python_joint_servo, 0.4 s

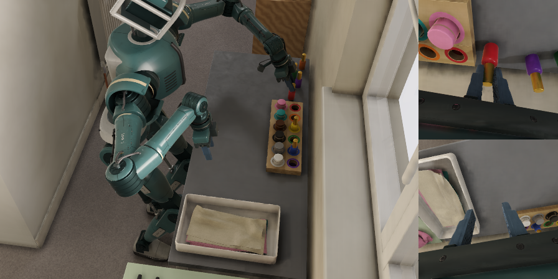R joints 112 79 -92 144 -82 92 -120, 303 -263 202, 21 2 -98, -9 100 0, 46. L joints 75 53 -83 103 59 -68 47, 551 238 74, 46 -5 -89, 12 99 1, 16. Torso joints 374. Base. Camera 491 -1268 1399, -12 65 -75, 98 19 0
right.servo_j([1.949, 1.384, -1.597, 2.514, -1.432, 1.611, -2.094])
right.gripper.move(0.046)
left.servo_j([1.302, 0.921, -1.445, 1.796, 1.038, -1.185, 0.828])
left.gripper.move(0.016)
torso.move(0.374)
base.move(0.000, 0.000, 0.000)

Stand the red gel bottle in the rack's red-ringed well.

left.servo_j([1.340, 0.922, -1.419, 1.811, 1.077, -1.237, 0.818])
left.gripper.move(0.000)
